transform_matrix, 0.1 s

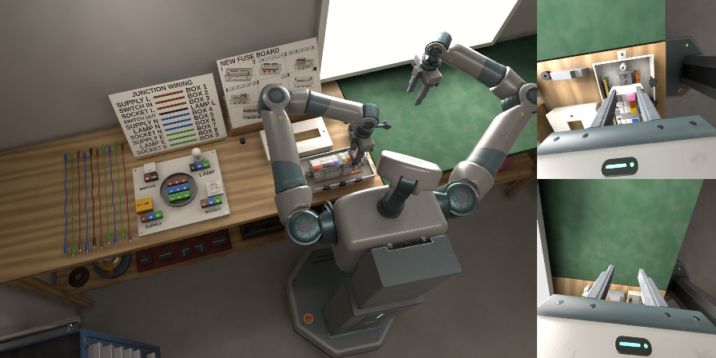R 565 -332 238, 0 0 -100, -100 -7 0, 56. L 427 -74 92, 0 1 -100, -100 -7 0, 44. Base. Camera -301 381 1408, 46 -6 -88, -18 -98 -3
right matrix: 0.068 -0.998 0.000 0.565 -0.998 -0.068 -0.004 -0.332 0.004 0.000 -1.000 0.238; gripper: 0.056
left matrix: 0.067 -0.998 -0.002 0.427 -0.998 -0.067 0.008 -0.074 -0.008 0.002 -1.000 0.092; gripper: 0.044
base: 0.000 0.000 0.000

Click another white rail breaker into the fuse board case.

right matrix: 0.068 -0.998 0.001 0.564 -0.998 -0.068 -0.006 -0.332 0.006 0.000 -1.000 0.238
left matrix: 0.067 -0.998 -0.002 0.426 -0.998 -0.067 0.008 -0.070 -0.008 0.002 -1.000 0.088; gripper: 0.034
